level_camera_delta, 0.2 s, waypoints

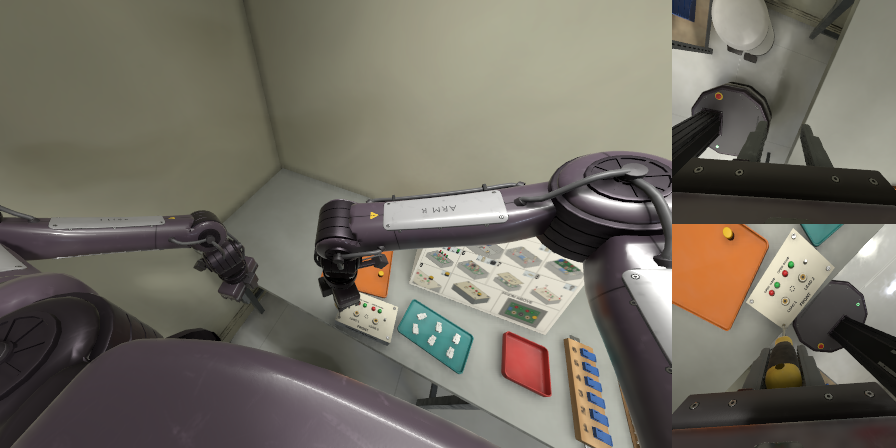R 11 550 213, 1 100 0, 35 0 -94, 33. L -258 652 270, 0 100 0, 23 0 97, 42. Base. Head 20 50. Camera 754, 0 77 64, 100 0 0

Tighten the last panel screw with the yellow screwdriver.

R500500500500552499468 L500500500500500499500 B500500500
